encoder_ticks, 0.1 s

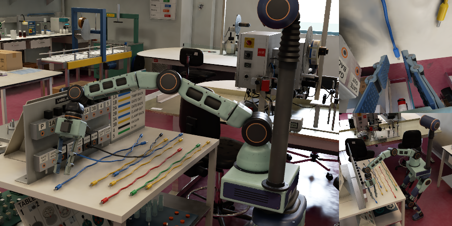R joints -12 61 15 47 14 69 -86, 650 334 66, -8 45 -89, -98 -18 -1, 30. Torso joints 318. Base. Camera -333 1477 678, 42 -87 -26, -89 -45 3
1910,2740,2222,2577,2208,2838,1072,30,318,0,0,2048

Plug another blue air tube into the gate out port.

1903,2747,2222,2591,2209,2813,1077,30,318,0,0,2048
